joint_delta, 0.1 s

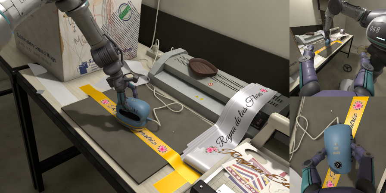R joints 112 14 -30 93 -35 -12 -145, 292 -452 84, -5 -51 -86, -92 37 -16, 39, tips 0 -24 95, 8 25 97, -8 27 97. L joints 126 37 22 99 39 -75 -45, 307 84 295, -26 -96 -7, -97 26 -2, 83, tips 0 50 96, 8 -49 97, -8 -49 97. Torso joints 331. Camera -348 -469 534, 83 -2 -55, 4 -99 10

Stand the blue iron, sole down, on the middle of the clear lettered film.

R514498497511498499498502t500498500i500502500m500502500
